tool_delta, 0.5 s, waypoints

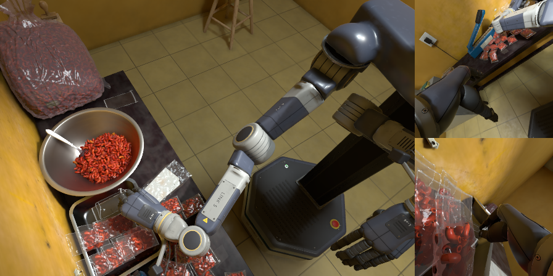R -178 722 200, -52 72 45, -70 -67 25, 0, tips 12 39 125, 16 53 126, 6 43 71, -10 40 63, -22 40 57. L 380 592 102, 0 100 0, 84 0 54, 96, tips 15 12 123, 21 -106 124, 4 -106 125, -13 -107 122, -28 -104 102. Camera 1520, 6 86 50, 100 -7 0

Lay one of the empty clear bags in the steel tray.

R500500500500500500511t503489499i498514500m500500503r500500502l501499503 L500500500500500500500
